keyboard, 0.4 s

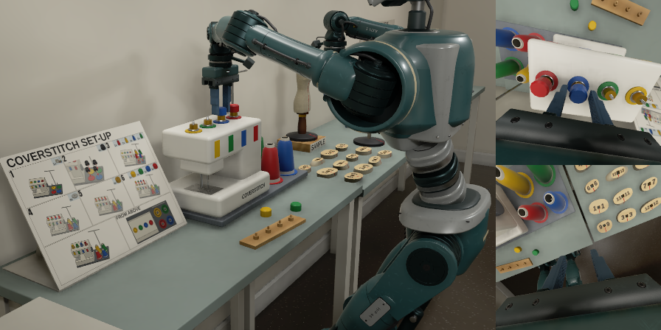R 260 300 1742, -1 100 1, 67 0 74, 46. L -76 322 1575, -1 100 0, -56 -1 -83, 40. Base. Camera 599, 0 30 96, 100 0 0

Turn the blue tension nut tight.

L> a1 r1 s1 q47
